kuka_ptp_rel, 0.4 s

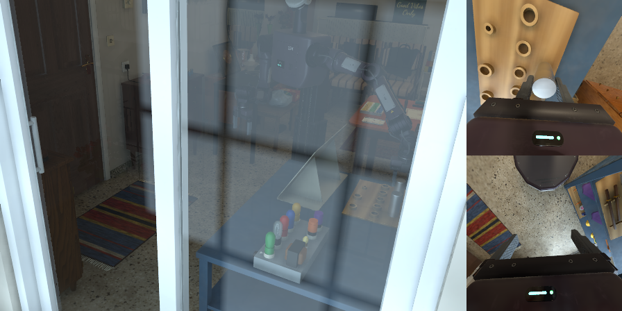R joints -2 2 -32 113 2 -110 30, 373 -42 126, 0 0 -100, 0 100 0, 110. L joints 19 89 -76 41 -44 39 97, 152 796 96, 0 0 -100, -62 78 0, 43. Torso joints 832. Base. Camera 1775 1716 961, -56 -73 -40, -80 60 3

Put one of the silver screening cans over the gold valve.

R: PTP_REL {A1 0.03, A2 -0.02, A3 -0.01, A4 -0.06, A5 0.00, A6 0.00, A7 0.00}
L: PTP_REL {A1 2.26, A2 10.13, A3 1.45, A4 9.88, A5 -4.72, A6 -0.61, A7 -0.68}
L: GRIP(33.9)
